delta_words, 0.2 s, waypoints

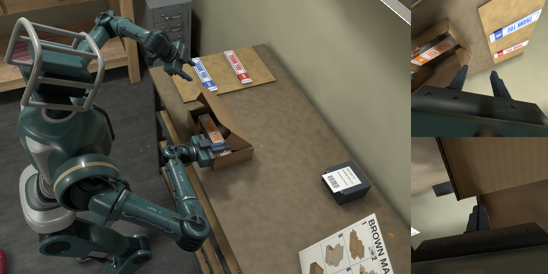R 127 1106 884, 92 15 36, -36 -2 93, 2. L -10 987 1142, 57 78 24, 15 -39 91, 51. Base. Camera 2039, 4 77 64, 100 -5 0

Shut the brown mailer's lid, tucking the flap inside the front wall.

R right 1 down 5 near 2 tipnear 1 cw 1 tipleft 1 close 2 L right 15 up 33 near 10 tipaway 5 cw 13 tipleft 11 open 10 B500500500
